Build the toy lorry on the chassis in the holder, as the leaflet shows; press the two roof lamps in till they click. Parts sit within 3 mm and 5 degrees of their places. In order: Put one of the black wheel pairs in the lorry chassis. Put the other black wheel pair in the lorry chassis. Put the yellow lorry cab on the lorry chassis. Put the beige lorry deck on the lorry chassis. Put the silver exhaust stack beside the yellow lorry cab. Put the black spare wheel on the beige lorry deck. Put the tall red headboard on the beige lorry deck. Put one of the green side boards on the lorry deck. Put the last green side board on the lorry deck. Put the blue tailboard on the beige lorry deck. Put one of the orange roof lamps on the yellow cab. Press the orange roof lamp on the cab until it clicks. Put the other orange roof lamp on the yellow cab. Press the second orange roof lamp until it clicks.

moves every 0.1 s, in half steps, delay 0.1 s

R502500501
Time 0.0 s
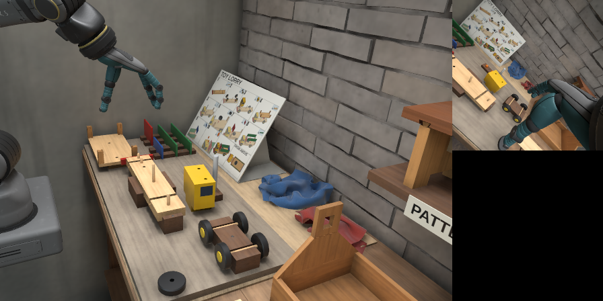C525 R459558420500600500588500547081t513490603i518589604m503590605e369535435

R508506502t500506501i500494501m500494500
R516516503t500511501i500489501m500488500
R537536511t500511501i500488501m500488500
R559558516499500502500t500512500i500489500m500488500
R580580522499502502500t500511500i500489500m500488500
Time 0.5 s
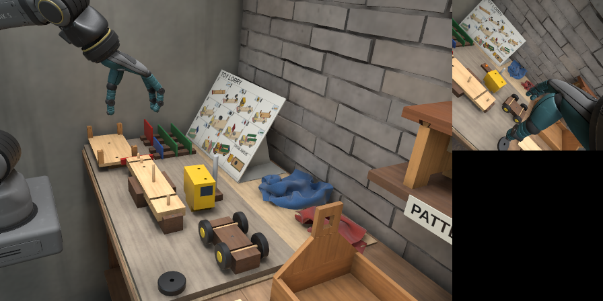C525 R461560421500600500589500547068t513499605i518579606m503580605e370535435

R596596527t500512500i500489500m500488500
R604604528t500502500i500497500m500495500
R605606529t501512499i500495499m500497499
R608608528497502501500t500501500i500497500m500497500
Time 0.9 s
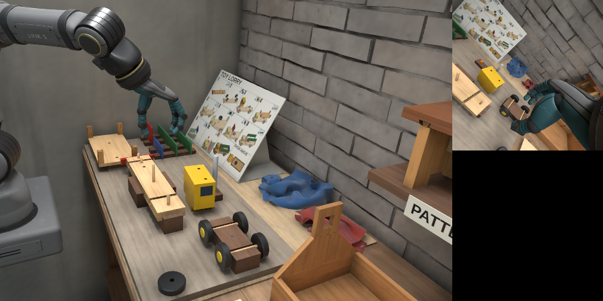C525 R476576425499600500589501546045t513510605i518568606m503567605e384535438

R608610528t500504500i500495500m500496500
R607610530t500506499i500495500m500497500
R607610530500502500500t501522495i500486497m500493498
R607608530500502500500t500505500i500496500m500498500
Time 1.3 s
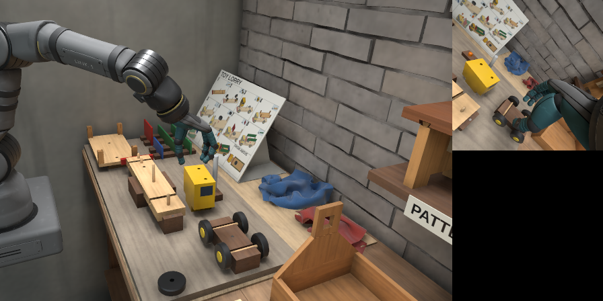C525 R493593430497600499589503545033t513517604i518562605m503563605e401540442

R607608530t500495501i500503501m500500501
R604608528500502500500t499489502
R597602528i500505500
R577588520
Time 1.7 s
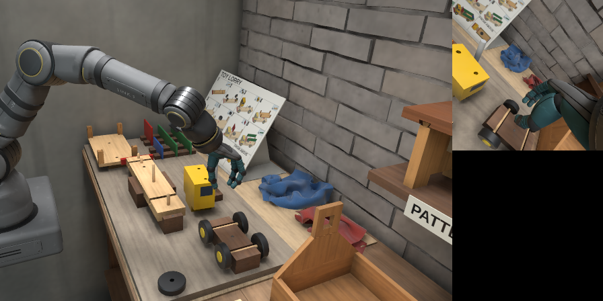C525 R509610434496600499589504545031t513518604i518561606m503562606e417550443

R551570515
R527546508
R512524503
hold
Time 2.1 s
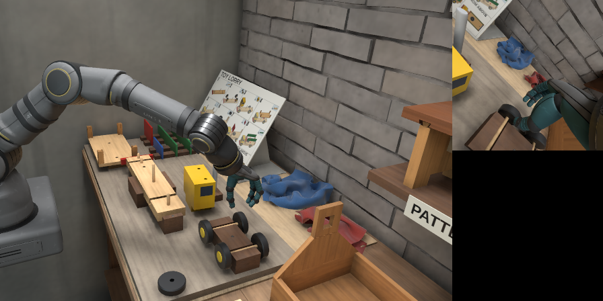C525 R517621436496600499590504544033t513517604i518563605m503562606e423557443

hold
hold
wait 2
R500510500497502501500t500504500i500497500m500496499
R500520500t500505500i500496500m500494499
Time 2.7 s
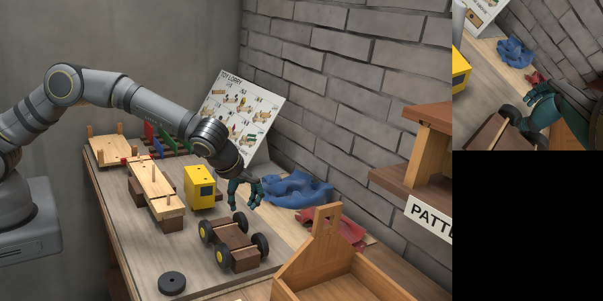C525 R518622437497600499590503544033t513517604i518563605m503562606e423557443

R500530500t500505500i500496500
R500532500t500504500i500496500m500495500
R500528500t500504500i500496500m500496500
R502520501t500504500i500496500m500496500
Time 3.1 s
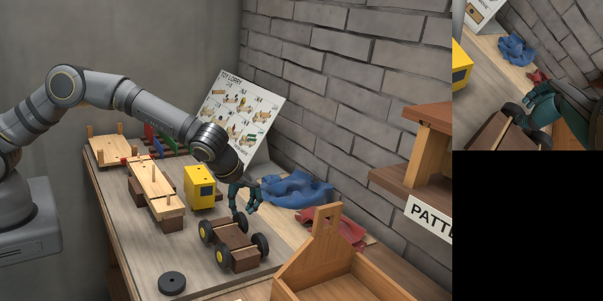C525 R518625437496600498590504543023t513522604i518558605m503556605e424557443

R502512501t500504500i500496500m500496500
Rt500504500i500496500m500496500
R500502500t500504500i500496500m500496500
Rt500499500i500496500m500501500
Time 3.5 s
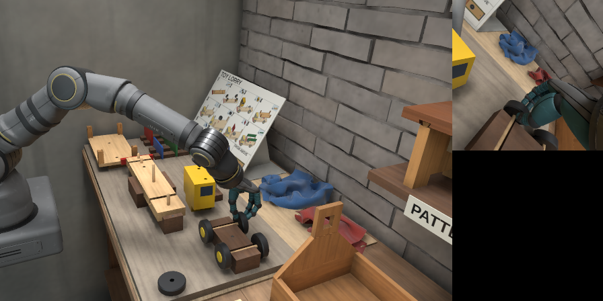C525 R518628437496600498590504543015t513525605i518554605m503552605e425558443

Ri500495500
Rt500504499i500499500m500498500
Rt501511497i500497498m500496499
Rt501516495i500494497m500494498
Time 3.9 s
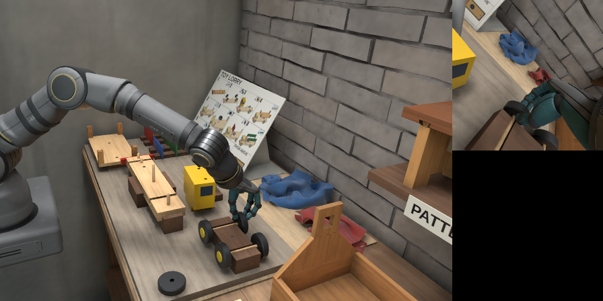C525 R518628437496600498590504543015t513524605i518550606m503552605e425558443

Rt501515495i499492497
Rt501514496
R500494500
R500482500
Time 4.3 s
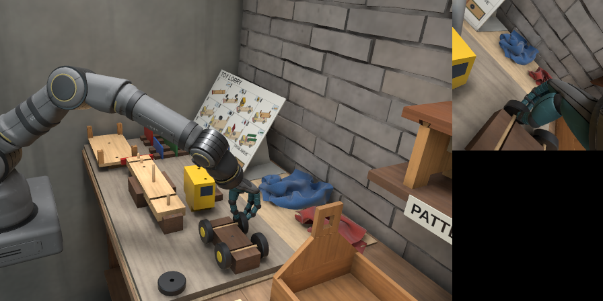C525 R518628437496600498590504543011t513527604i517551605m503551605e425558443

R500462500
R499440502
R496430503500506500500
R493436501500514500500
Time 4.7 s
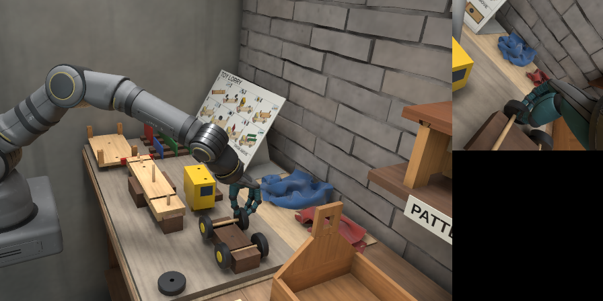C525 R518622437497600498590504543011t513527604i517551605m503551605e423556443

R484452501500526500500
R478466505498536499500
R471474504498544499500
R469478505498548499500
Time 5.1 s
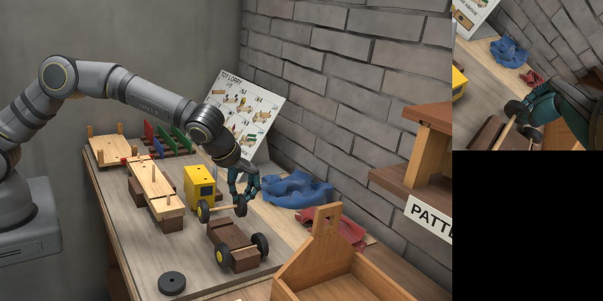C525 R516615437497600498594504533011t513527604i517551605m503551605e419553446

R468480507497550501500
R468482507497550501500
R468482507497550501500e460484552
R466482506497552501500
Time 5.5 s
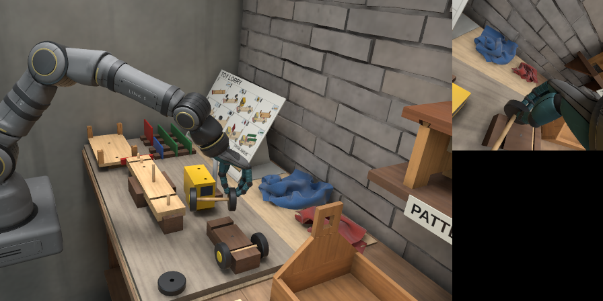C525 R510612438496600498600504504011t513527604i517551605m503551605e411547454

R466480506497552501500
R468480507497552501500
R469480505497552501500
R469482505497552501500
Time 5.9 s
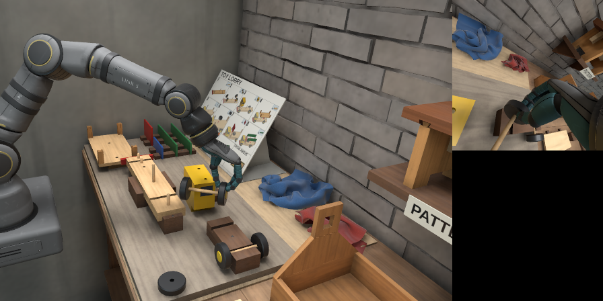C525 R505609439495600498598504479011t513527604i517551605m503551605e406546460

R467484504497552501500
R466484506497552501500
R468486507497552501500
R468486507497552501500
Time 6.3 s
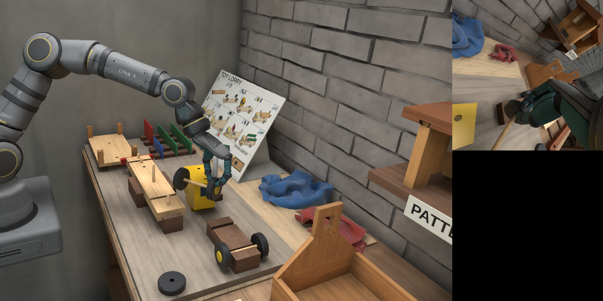C525 R499606440494600499586504449011t513527604i517551605m503551605e402548470

R469486505497552501500
R469486505497550501500
R469488505498550504500
R466490506498550504500
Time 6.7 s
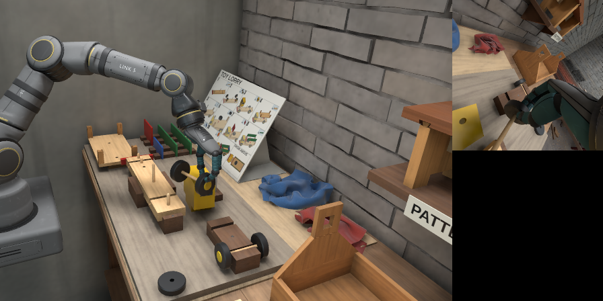C525 R495604441494600499571503430011t513527604i517551605m503551605e401550475

R466492506498552504500
R467492504499552502500
R469492505499552502500e510532527
R469494505499552502500
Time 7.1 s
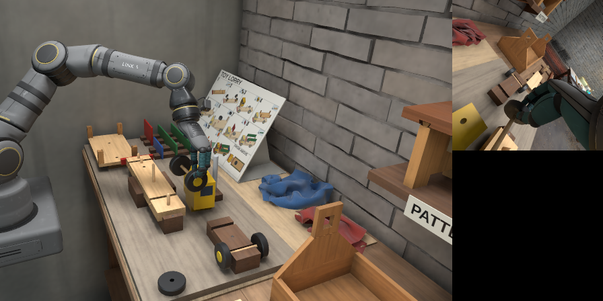C525 R490603442493600500549504413011t513527604i517551605m503551605e401554480

R469494505498552504500
R469494505498552504500
R467494504499550502500
R467496504499550502500
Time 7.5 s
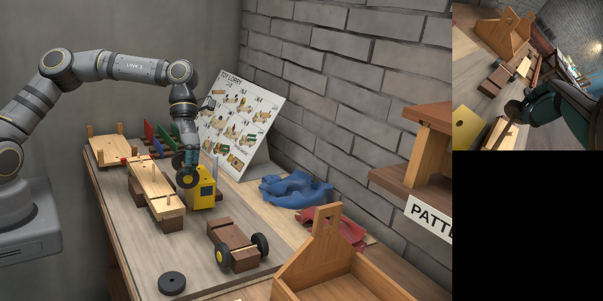C525 R484602443492600502522503402011t513527604i517551605m503551605e403559483

R467496504501552503500
R467498504501552503500t500513496
R467498504501552503500
R467500504501550503500
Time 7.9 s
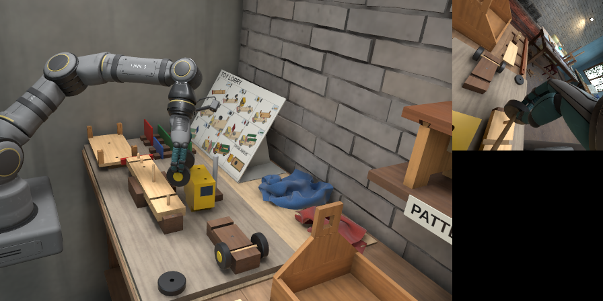C525 R478601444492600504490503401011t513527604i517551605m503551605e406562484

R467500504501550503500
R467500504501552503500
R467500504501552503500
R467498504501552503500
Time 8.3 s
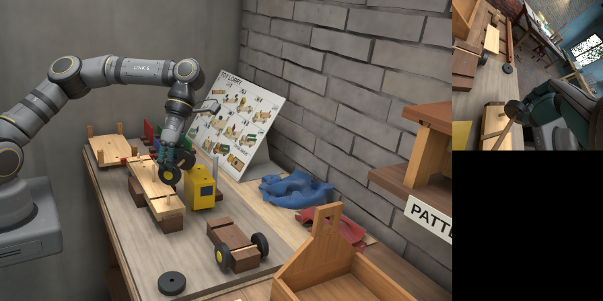C525 R474602445493600506467504406011t512527604i517551605m503551605e407563484

R467498504501552503500
R467498504501550503500
R467502504501550503500
R467504504502552501500
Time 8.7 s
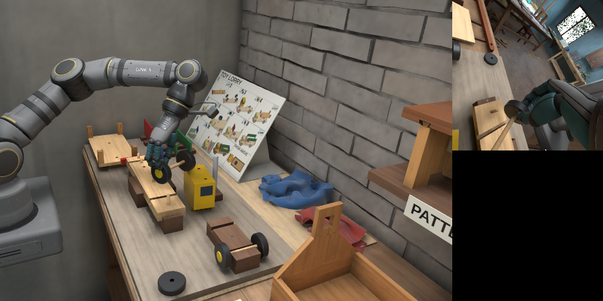C525 R469601446494599508441503419011t512527604i517551605m503551605e409564483

R467512504504552502500e501488489
R467524504504552502500e497480488
R470540504504548502500e493478486
R472556503502542501500e493482490
